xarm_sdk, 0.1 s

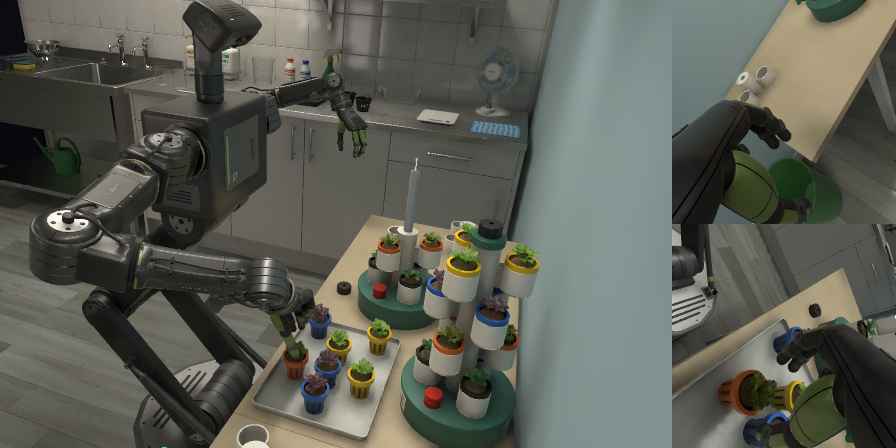R 358 -289 98, 29 10 -95, -34 94 0, 63, tips 15 7 125, 24 86 126, 7 86 125, -10 40 66, -21 39 59. L 204 537 213, 0 0 -100, -86 50 0, 62, tips 15 -9 125, 24 -85 125, 6 -85 125, -10 -40 66, -21 -39 59. Base. Camera 649 -1027 734, -26 86 -44, 95 32 6
right.set_servo_cartesian([357.7, -288.7, 98.1, -179.8, 17.9, -160.3])
right.set_gripper_position(562)
right.move_thumb(15.5, 7.2, 124.7)
right.move_index(24.2, 85.7, 125.5)
right.move_middle(6.8, 85.7, 125.2)
right.move_ring(-9.6, 40.5, 66.1)
right.move_little(-21.5, 39.3, 59.4)
left.set_servo_cartesian([203.5, 537.4, 212.8, -179.8, 0.1, -120.3])
left.set_gripper_position(546)
left.move_thumb(15.0, -8.5, 124.5)
left.move_index(23.7, -85.0, 125.4)
left.move_middle(5.9, -85.3, 125.2)
left.move_ring(-9.8, -40.1, 66.2)
left.move_little(-21.0, -39.4, 59.4)
base.move(0.0, 0.0, 0.0)

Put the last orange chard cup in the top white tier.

right.set_servo_cartesian([357.3, -287.4, 88.9, -179.8, 18.0, -160.3])
right.set_gripper_position(565)
right.move_thumb(15.5, 7.1, 124.7)
right.move_middle(6.7, 86.5, 125.1)
right.move_ring(-9.6, 40.5, 66.2)
right.move_little(-21.3, 39.3, 59.1)
left.set_servo_cartesian([203.3, 537.4, 212.9, -179.8, 0.2, -120.3])
left.set_gripper_position(547)
left.move_thumb(15.1, -8.0, 124.5)
left.move_index(23.6, -85.8, 125.4)
left.move_middle(5.8, -85.2, 125.2)
left.move_ring(-9.9, -40.0, 65.9)
left.move_little(-20.7, -39.4, 59.4)
base.move(-0.1, -0.1, 0.0)
